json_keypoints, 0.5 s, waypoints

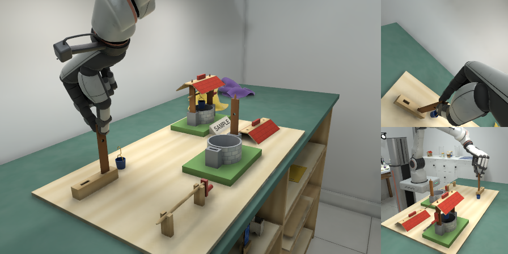R 707 -119 149, 4 -21 -98, 99 -8 6, 0, tips 21 53 176, 23 76 178, 9 64 90, -15 60 80, -31 59 73. Base. Camera 211 282 361, 51 -79 -34, -84 -54 -2
{"arm": {"points": [701.6, -94.5, 266.7, 697.0, -118.4, 148.8, 716.9, -120.0, 150.0], "thumb": [21.4, 53.4, 176.0], "index": [23.2, 76.2, 178.2], "middle": [9.2, 63.9, 89.9], "ring": [-14.6, 60.0, 80.0], "little": [-30.9, 59.3, 72.8]}, "base": [0.0, 0.0, 0.000]}

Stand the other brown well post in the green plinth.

{"arm": {"points": [694.6, -101.6, 309.7, 687.8, -125.1, 191.7, 707.4, -128.7, 193.0], "thumb": [22.1, 60.1, 174.0], "index": [24.1, 69.9, 176.2], "middle": [9.2, 63.9, 89.7], "ring": [-14.9, 60.5, 79.6], "little": [-30.2, 59.2, 72.8]}, "base": [-0.1, -0.6, 0.000]}
